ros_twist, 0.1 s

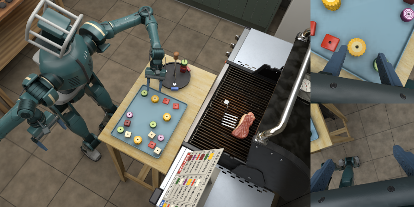R 304 -362 285, 29 -1 -96, 0 -100 1, 110. L 456 191 78, 23 -52 -82, -91 -41 0, 56. Base. Camera 943 -515 1453, -27 40 -87, 83 56 0

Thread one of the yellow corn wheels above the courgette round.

right_twist: {linear: {x: 0.000, y: 0.000, z: 0.000}, angular: {x: 0.00, y: 0.00, z: 0.00}}
right_gripper: {position: 0.110}
left_twist: {linear: {x: 0.051, y: -0.046, z: -0.058}, angular: {x: 0.00, y: 0.00, z: 0.00}}
left_gripper: {position: 0.056}
cmd_vel: {linear: {x: 0.000, y: 0.000}, angular: {z: 0.00}}
